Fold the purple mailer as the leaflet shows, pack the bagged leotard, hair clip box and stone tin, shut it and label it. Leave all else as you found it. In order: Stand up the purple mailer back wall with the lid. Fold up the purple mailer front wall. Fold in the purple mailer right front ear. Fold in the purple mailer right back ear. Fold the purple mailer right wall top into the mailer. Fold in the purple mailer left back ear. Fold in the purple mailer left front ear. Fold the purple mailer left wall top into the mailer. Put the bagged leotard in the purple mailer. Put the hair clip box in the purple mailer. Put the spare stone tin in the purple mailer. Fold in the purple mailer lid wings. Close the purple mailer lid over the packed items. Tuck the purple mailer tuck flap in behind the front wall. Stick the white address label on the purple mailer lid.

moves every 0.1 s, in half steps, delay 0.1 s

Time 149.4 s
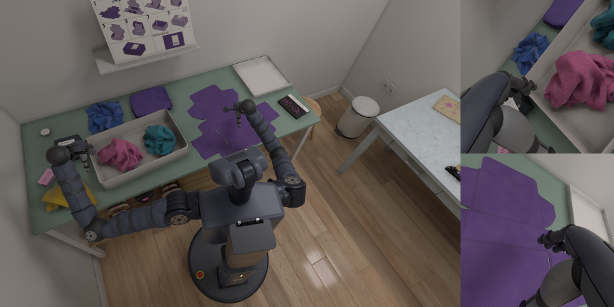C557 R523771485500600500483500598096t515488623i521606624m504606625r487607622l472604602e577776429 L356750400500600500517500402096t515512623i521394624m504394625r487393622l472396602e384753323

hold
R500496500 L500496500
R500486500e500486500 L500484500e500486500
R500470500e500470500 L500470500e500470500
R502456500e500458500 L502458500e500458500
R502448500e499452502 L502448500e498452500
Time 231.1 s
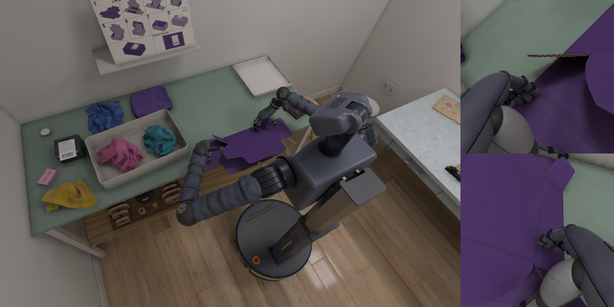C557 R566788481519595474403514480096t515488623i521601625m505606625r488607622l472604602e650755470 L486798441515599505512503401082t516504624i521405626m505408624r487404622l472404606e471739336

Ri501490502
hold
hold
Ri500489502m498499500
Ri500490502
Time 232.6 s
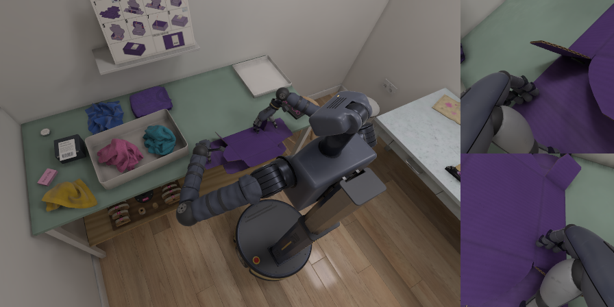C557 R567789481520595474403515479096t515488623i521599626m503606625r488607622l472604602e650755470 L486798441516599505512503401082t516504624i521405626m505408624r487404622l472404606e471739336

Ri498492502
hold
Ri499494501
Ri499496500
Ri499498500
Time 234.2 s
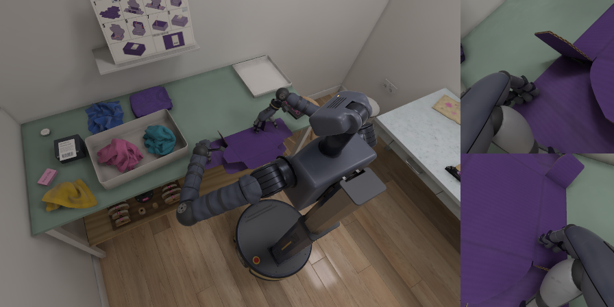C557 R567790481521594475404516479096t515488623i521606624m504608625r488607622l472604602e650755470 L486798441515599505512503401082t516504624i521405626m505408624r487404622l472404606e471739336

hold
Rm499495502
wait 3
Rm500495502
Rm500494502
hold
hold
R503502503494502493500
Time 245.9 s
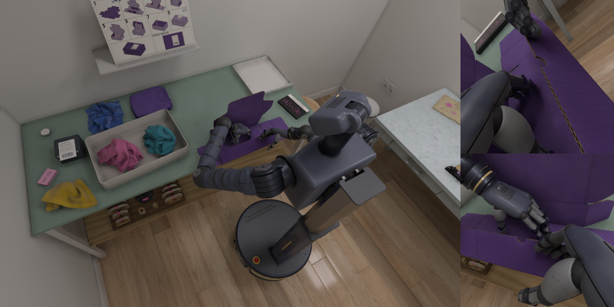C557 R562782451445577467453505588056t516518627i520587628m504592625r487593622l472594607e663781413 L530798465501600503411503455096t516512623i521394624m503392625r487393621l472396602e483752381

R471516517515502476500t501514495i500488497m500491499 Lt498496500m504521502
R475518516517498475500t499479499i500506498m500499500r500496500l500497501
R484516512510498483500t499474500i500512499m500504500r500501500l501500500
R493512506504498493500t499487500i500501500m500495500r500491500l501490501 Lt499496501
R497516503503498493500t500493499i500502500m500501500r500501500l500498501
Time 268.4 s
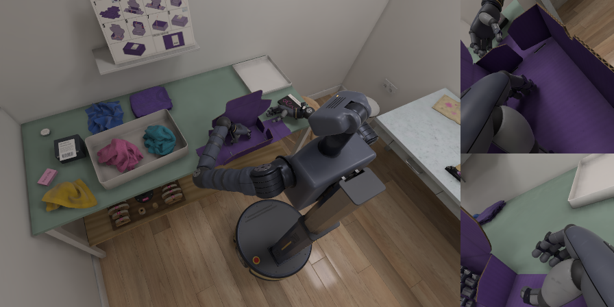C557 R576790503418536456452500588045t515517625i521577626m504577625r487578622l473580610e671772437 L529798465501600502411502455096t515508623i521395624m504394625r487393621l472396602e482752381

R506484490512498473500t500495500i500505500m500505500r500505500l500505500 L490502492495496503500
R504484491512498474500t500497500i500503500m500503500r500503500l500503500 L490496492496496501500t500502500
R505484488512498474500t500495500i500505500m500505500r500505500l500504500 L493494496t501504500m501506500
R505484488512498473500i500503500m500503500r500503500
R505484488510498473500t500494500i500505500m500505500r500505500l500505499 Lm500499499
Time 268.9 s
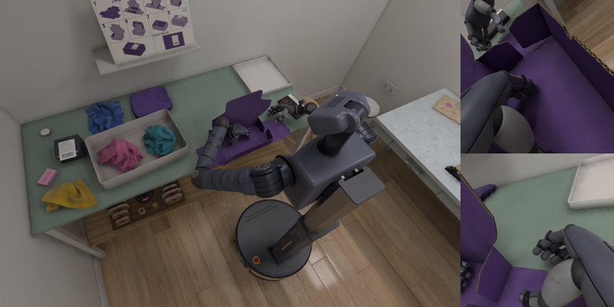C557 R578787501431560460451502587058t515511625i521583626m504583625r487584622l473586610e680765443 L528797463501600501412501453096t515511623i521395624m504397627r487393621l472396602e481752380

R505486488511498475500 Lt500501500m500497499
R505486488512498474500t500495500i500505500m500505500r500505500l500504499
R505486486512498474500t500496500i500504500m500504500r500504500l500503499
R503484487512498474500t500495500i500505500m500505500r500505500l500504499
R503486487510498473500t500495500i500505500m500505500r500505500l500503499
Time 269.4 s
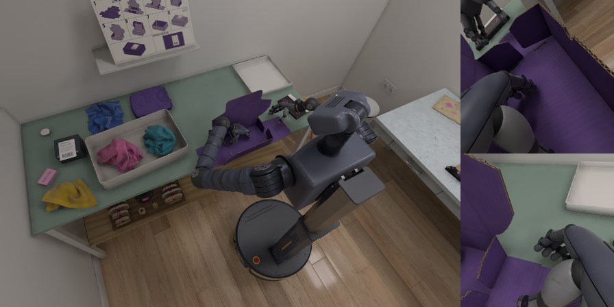C557 R580783498448579467451505587071t515504625i521590626m504590625r487590622l473592608e682761448 L528797463501600500412501453096t515512623i521395624m504394625r487393621l472396602e481752380

R504486489510498473500t500495500i500505500m500505500r500505500l500504498
R505486488512498474500t500495500i500505500m500505500r500505500l500504498
R505486488512498474500m500504500r500504500l500504498
R503486487511498475500t501495500i500504500m500505500r500505500l499506497
R503488487510498473500
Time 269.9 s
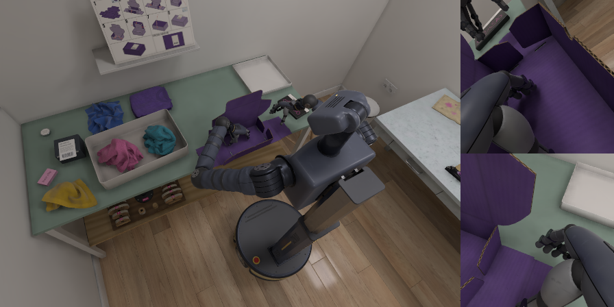C557 R582780495470592476451507587087t515496625i521598626m504598625r487598622l473596607e679758454 L528797463501600500412501453096t515512623i521395624m504394625r487393621l472396602e481752380

R503488487512498473500t500496499i500504499m500505500r500504500l499506497
R503486487512498474500t500497499r500503500l499506497
R503488487511498475500t500496499i500504499m500504500r500505500l499506497
R504488489510498473500i500504499m500503500l499505497
R503492493511498475500i500502500l500503498
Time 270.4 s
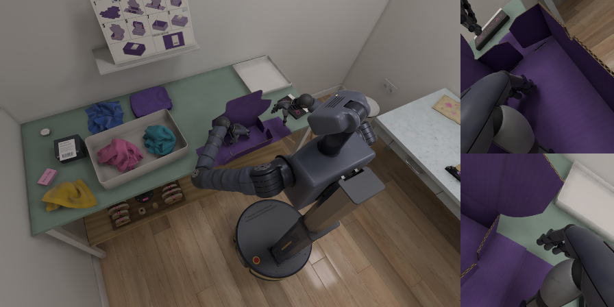C557 R584776492496599487453510587096t515489623i521605624m504605625r487606622l472602603e671756461 L528797463501600500412501453096t515512623i521395624m504394625r487393621l472396602e481752380

R491518512508498484500t500499500i500501500m500502500l500502499
R479550534504498491500m500501500
R481576533
R489584521500500500500
R496566507
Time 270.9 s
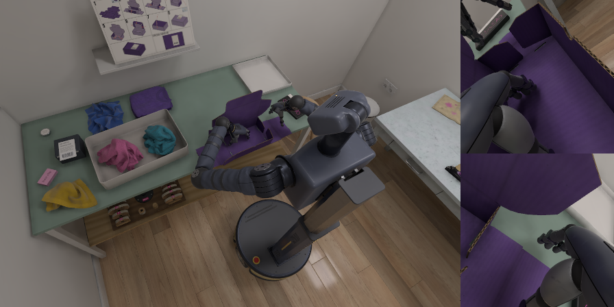C557 R582788498506599490452511587096t515488623i521606624m504606625r487607622l472604602e667759461 L528797463501600500412501453096t515512623i521395624m504394625r487393621l472396602e481752380

R500538500
R501524498
R501522498
R506514490
R510506483
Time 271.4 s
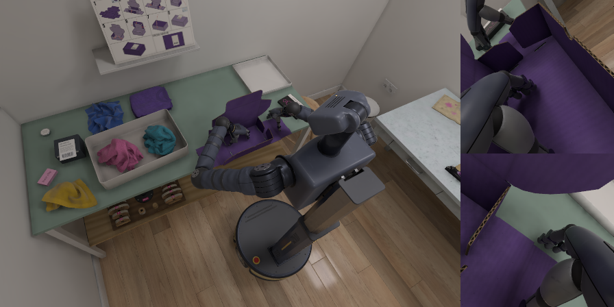C557 R581797498505599491452510587096t515488623i521606624m504606625r487607622l472604602e668761458 L528797463501600500412501453096t515512623i521395624m504394625r487393621l472396602e481752380

R513504478
R513504476
R513504476m500496501
R511498479
R507470488m501495501
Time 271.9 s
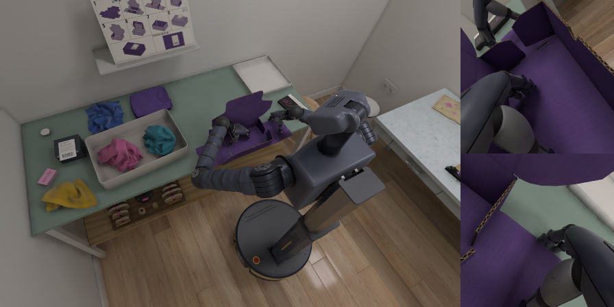C557 R584797492504600492452509587096t515488623i521607624m504609625r487607622l472604602e672761456 L528797463501600500412501453096t515512623i521395624m504394625r487393621l472396602e481752380

R500436500
R500414502m500500499e488476536
R503416495m500502500
R503448493
Rm500501500
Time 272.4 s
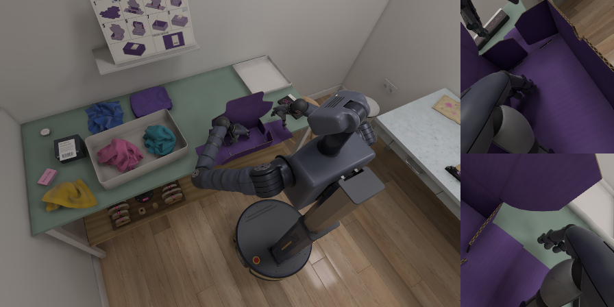C557 R585780491504599491453510587096t515488623i521606624m504606625r487607622l472604602e670757462 L528797463501600500412501453096t515512623i521395624m504394625r487393621l472396602e481752380

R500498500
hold
hold
hold
L501514496502506500500
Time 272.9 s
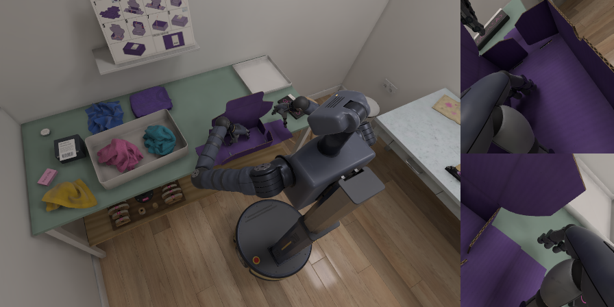C557 R585779491505599490453511587096t515488623i521606624m504606625r487607622l472604602e669757462 L528797463501600500412501453096t515512623i521395624m504394625r487393621l472396602e481752380

L503524493501510498500
L503520493
R500502500 L503518495498504500500
hold
Lm502499501
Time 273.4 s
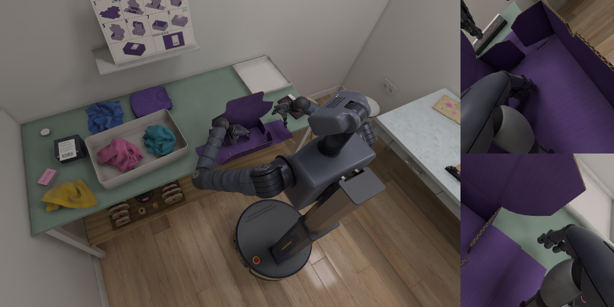C557 R585779491505599491453511587096t515488623i521606624m504606625r487607622l472604602e670757462 L528798463503600503410503457096t515514622i521395624m503395625r487393621l472396602e481752379

Lt500498501
R500500500499500502500t500501501i500498501m500498500r501498500l500499501 Lm502498501
R508502490493502514500
R514506482488504527500t500503501i500497501m500497500r500497500l500498501 Lt500497501
R517506477485504532500 Lm502498501
R517506477483504533500t500503501i500498500m500496500r500497500l500499501
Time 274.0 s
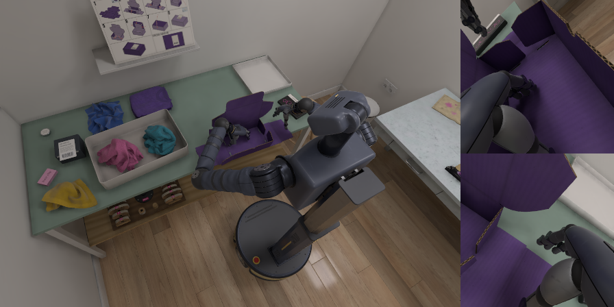C557 R587780487488598483453509588096t515491624i521602626m504603625r487603622l472602604e679757456 L528798463502600503410503457096t515513623i521395624m504394625r487393621l472396602e481752379

R517506477483504533500t500507501m500498500l500499501 Lm502498501
R517506477485504532500t500503500i500500499m500496500r500497500l500499500
R517506477485504532500i500501499l500498501
R517508477485504532500t500501499m500496500r500497500 Lm502498500
R517508477485504532500i500503498l500501500
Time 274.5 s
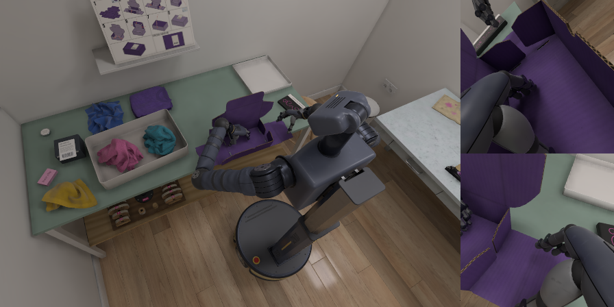C557 R591781480459586471453508588086t515496624i521595627m504598625r488599622l472600605e696753442 L528798463503600503410504457096t515512623i521395624m504393626r487393621l472396602e481752379

R515508478483504533500t500503500i500504498m500497500r500496500l500499500
R515510478483504533500l500498501
R515510478485504532500t500506501i500507498l500495502
R515510476485504532500t500517501i500501500m500496500r500499500
R515510476485504532500t500503500i500500498r500496500l500497501
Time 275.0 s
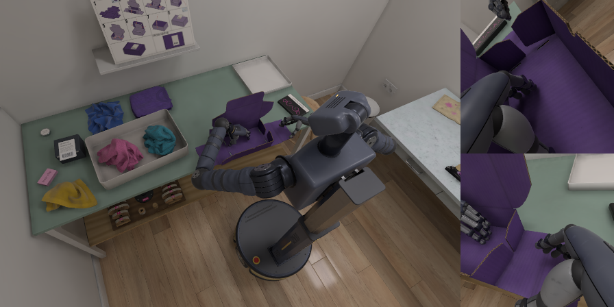C557 R594782472434565461454506589076t515505625i521597627m504595625r488595622l473593608e706747429 L528798463502600502410503457096t515512623i521395624m505393625r487393621l472396602e481752379

R515508476485504532500i500496498 Lm501500501
R515510478483504533500t500496499i500495498m499497500r500496500l499500500
R513512478483506531500t500507500i500503500l499502499
R513510476485506532500t500518499i500499501m500494500r500497500l499501500
R512508474485504532500t500502500i500496500m500499500 Lm500501500
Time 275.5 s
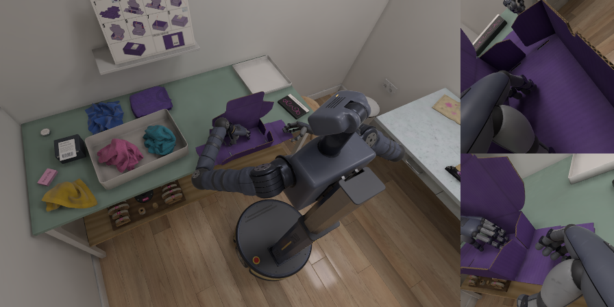C557 R598784465415533458457506590060t515515624i521593626m504588625r488589622l473589609e707750413 L528798463502600503410503457096t515512623i521395624m505392625r487393621l472396602e481752379

R512510474485502532500t500507500i500489500m500497500r500496500l500499500
R511510477485502532500t500493500i500494499l500501500
R513518476485504532500l500499500
R517552477486502526500e449536448 Lm500502501
R522584480487502522500e448536469
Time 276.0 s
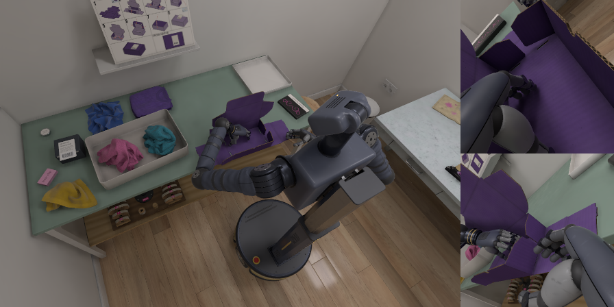C557 R602789459410505458458506591061t515509624i521585625m504586625r488586622l473588609e694762393 L528798463502600502410503457096t515512623i521395624m504392625r487393621l472396602e482752380

R523600482486502518500 Lt500497501m500502502
R517602494484502512500r498501500 Lm500503502
R493566539489500507500r499501500
R472514572497498503500 Lm501503501
R477474553 L499518496t501498501
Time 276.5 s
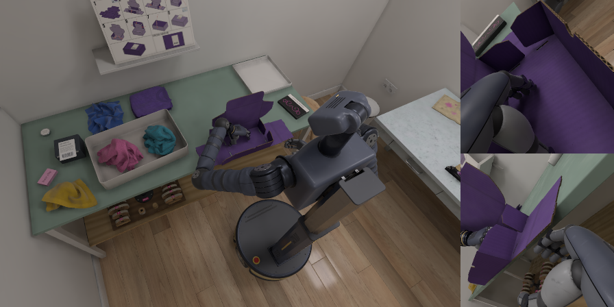C557 R603805464409491459458508590062t515508624i521585625m504586625r488586622l473588609e682772398 L528798463503600503410503457096t515512623i521395624m504393625r487393621l472396602e482752379

R488450519 Lm501503501
R488436501503500495500e536478496
R479436497504500493500e536476498 Lt501497501m501503501
R468444495506498490500i501501500m502503500
R460452495505498488500m501501500 Lm501504501
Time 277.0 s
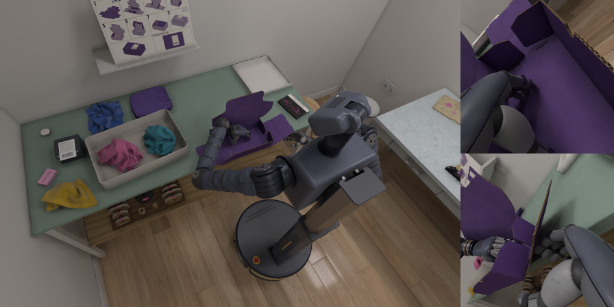C557 R598791465409496458458509590062t515508624i520585625m504586625r488586622l473588609e689767398 L528798463503600503410503457096t515513623i521395624m504393625r487393621l472396602e482752379

R454456495505498488500i501502501
R456460496506496490500
R473476500
Ri501501500
R498500500
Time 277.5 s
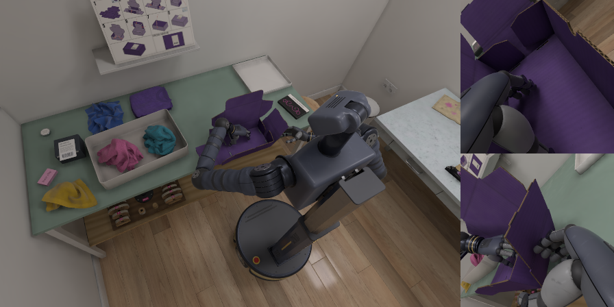C557 R590784464410504457457509590063t515508624i521586626m505586625r488586622l473588609e693765403 L528798463502600503410503457096t515513623i521395624m504393625r487393621l472396602e482752379

Ri501500500 Lt502496501m501505501
hold
hold
R486488501501498498500 Lt502495501
R470470503503494495500 Lm501505502
R458460504505488488500i501500499 Lt502494502
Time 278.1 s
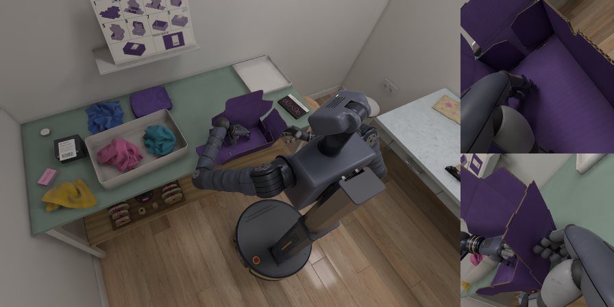C557 R587781464411506455456508589062t515508624i521586626m505586625r488586622l473588609e694764407 L528798463502600503410503457096t515513622i521395624m504393625r487393621l472396602e482752379

R453460503511484479500 Lt502493502m501506502
R457464502515480476500
R465470500517480475500i500501500e520442621 Lt502493502
R469478499519480475500e509446607 Lt502492502
R475482498519480477500e493460584 Lt502493501m500507501
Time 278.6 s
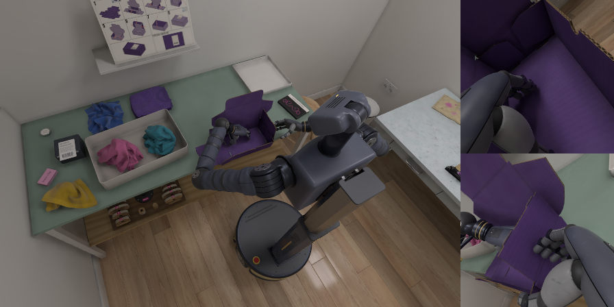C557 R577773464424531443442507581062t515508624i522585625m505586625r488586622l473588609e700752437 L528798463502600503410503457096t515512623i521395624m504393625r487393621l472396602e481752379

R477486499519478477500 Lt502494501
R477488499519478477500 Lt501495500
R479490499520478481500i500501501 Lt501496501
R483494496521476485500 L499518496m500508502
R484496493519474485500 Lt501495502
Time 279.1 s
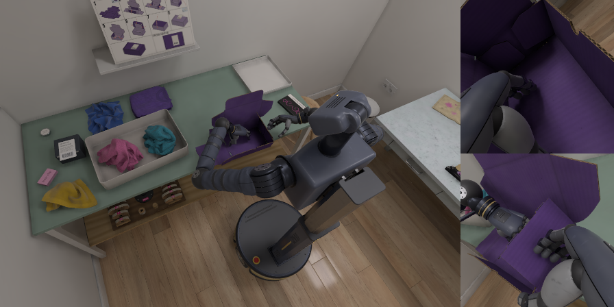C557 R573771463444555438428505569062t515508624i521585626m505586625r488586622l473588609e694749450 L528798463502600502409503458096t515513622i521395624m504393625r487393621l472396602e482752380

R486498491520474487500
R486498491522474487500
R488500491522472487500 Lt501495501
R488504491522472489500m499500500
R488506491522474491500
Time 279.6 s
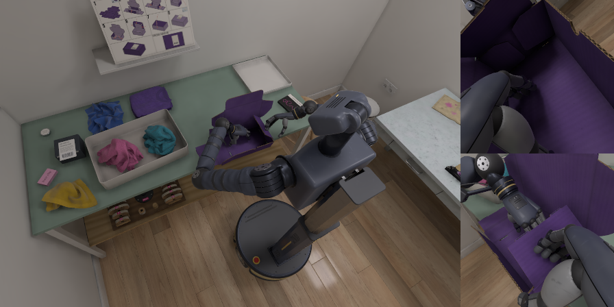C557 R572771461466573441414502551062t515508624i521586626m504585625r488586622l473588609e686749459 L528798463502600502410503458096t515512623i521395624m504393625r487393621l472396602e482752379

R489508490523474493500i500500499
R491508488521472493500m500501501
R491510490521472493500
R490510492521472495500r500502500
R492512494522472497500
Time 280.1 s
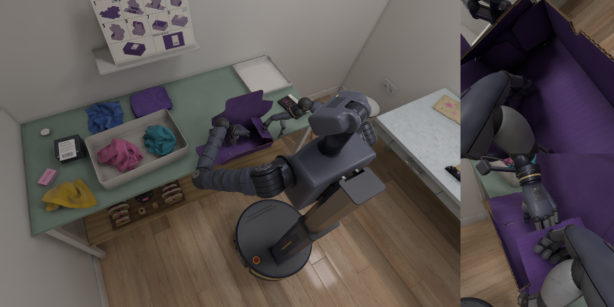C557 R571773460484587453405499530062t515508624i521586625m503584625r487584622l473588609e679749464 L528798463502600502409503458096t515511623i521395624m504393625r487393621l472396602e481752379

R495514497521470501500r500503500
R496516499521470503500m501503501r500504500
R496516499521470503500i500499501l500499500 Lm500508501
R496518499519470504500r500504500
R494518501517470504500t500501500m501502501r500502500
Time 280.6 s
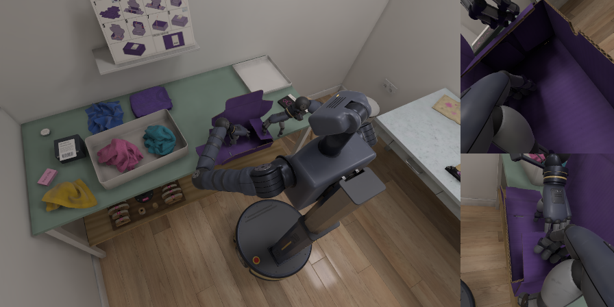C557 R571775461492595470400493504061t515508624i521585626m504583625r488585621l473587609e676748466 L528798463502600502409503458096t515511623i521395624m504393625r487393621l472396602e482752380

R493518504516468507500t500504500i500498500m500500501r500499500l500499500
R489516507514468509500t500509500i500496500m500499500r500497500l500498500
R490516509512468509500t500514499i500493499m499498500l500498500
R490516511513468511500t499500500i500500499m499502501r500499500 Lt501497500
R491516512515470511500t500496500i500500499r500498500l500498500 Lm500509502
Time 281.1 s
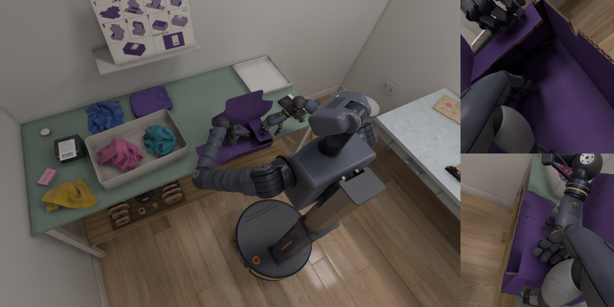C557 R569778464490598482404486474045t515519624i521580625m504577624r488583621l473585609e673749468 L528798463502600502410503458096t515511623i521395624m504393625r487393621l472396602e482752380

R491516512515470511500i500501500m499505502
R492516510510476508500m499505502
Rt500499500m499506502 Lm501509502
hold
Rm500505502 Lt501496501
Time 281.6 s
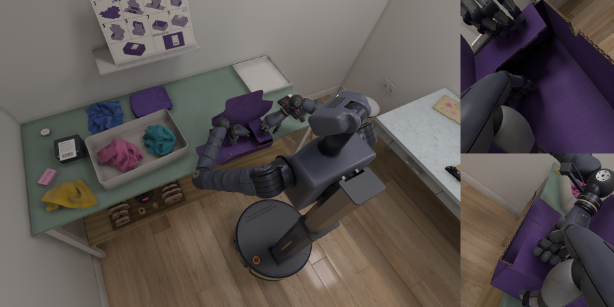C557 R568779466486598489411483458052t515513624i521581625m504580625r488582621l473583609e671749468 L528798463502600502409503458096t515512622i521395624m504393625r487393621l472396602e482752380

Rm500504502
hold
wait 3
Rm500502501
hold
hold
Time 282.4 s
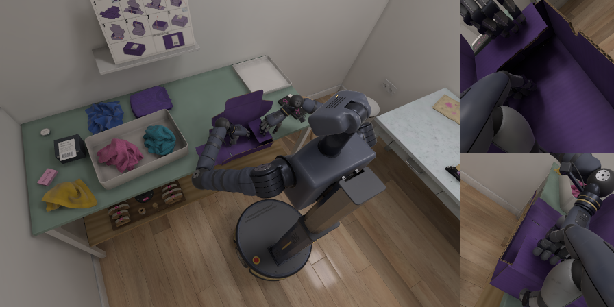C557 R568779466486598489411483459053t515513624i521581625m504582626r488582621l473583609e671749468 L528798463502600502410503458096t515512622i521395624m504393625r487393621l472396602e482752379

hold
Rm500501501
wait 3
Lm500509501
hold
Rm500501500
hold
hold
Rm500500501 Lm501508502
hold
Lm501507502
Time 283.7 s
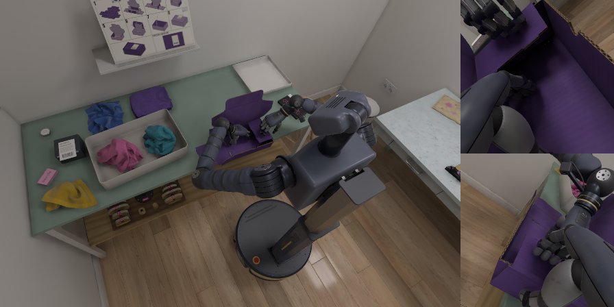C557 R568779466486598489411483459053t515513624i521581625m504581626r488582621l473583609e671749468 L528798463502600502410503458096t515512622i521395624m504395625r487393621l472396602e482752379

hold
hold
hold
Rm500499500 Lm500506502
Lt500496501
Lm500506501
hold
Lm500505501
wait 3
Lm500504501
hold
hold
Rm501499500
hold
Lt500493502i500502501m500508501r500502500l500502501
L503500495t501493502m500507501
L508468490t500492502i500503501m500510501r500505500l500503502
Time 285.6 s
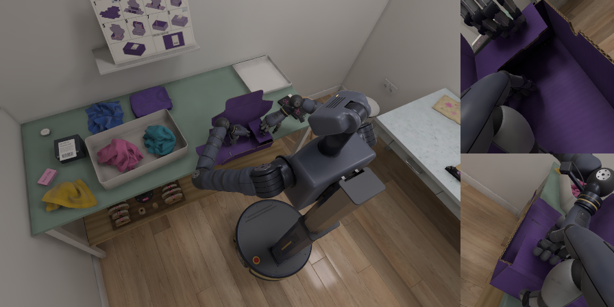C557 R568779466486598489411483459053t515513624i521581625m504581625r488582621l473583609e671749468 L528798463502600502410503457096t515511623i521395624m504395625r487395621l472397603e481752379

Rm500499501 L510440489t500495502i500504501e482476502
Rm499499501 L512428489500502502500t500499501m500500499r500501500l500499499
L508436482503502503500i500504500m500499499r500503500l500502501
L497446472505500503500t500501499i500501500m500500499r500501500l500499500
L492454465507500504500t500497500i500504500m500502500r500505500l500505502
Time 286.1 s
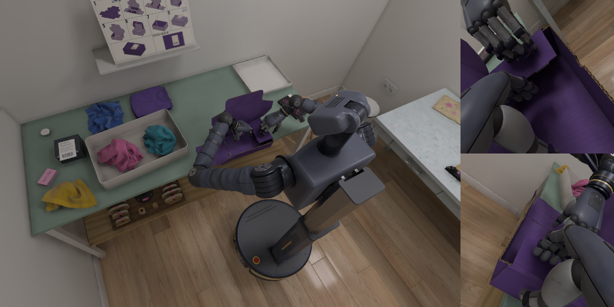C557 R568779466486598489411483458053t515513624i521581625m504581626r488582621l473583609e671749468 L530783459500600503409501458087t515504625i521402626m504403625r487400621l472399604e476746378

L491456463507500504500t500501500i500501500m500501500r500507500l500503502
L495460462507500504500t500491501i500506500m500503500l500505502
L500466463507500504500t500497500i501503500m500504500l500502501
Rm499500500 L510478463i501504500m500505500r500504500l500503501
L521492460t500499499i500504500m500505500r500504500
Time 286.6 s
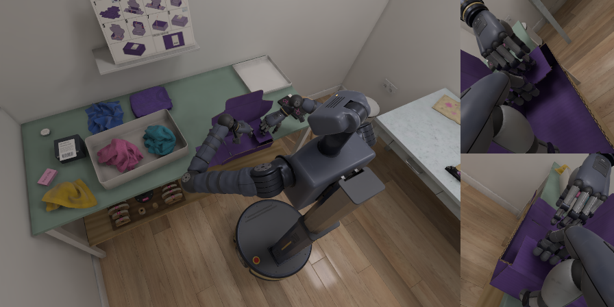C557 R568779466486598489411483458053t515513624i521581625m504580626r488582621l473583609e671749468 L529772449496599510409501458077t515499625i521407626m504407625r487407621l473407608e471742369

L530500460500500500500m500505500r500505500l500503501
L530502460t500497500i500504500m500504500r500504500l500503501
L529502458t500496500i500504500m500505500r500505500l500504501
Rm500499500 L529500458500500500500t500495500i500504500m500504500r500504500l500504500
L530502460502500501500t500491500i500504500m500505500r500505500l500504500
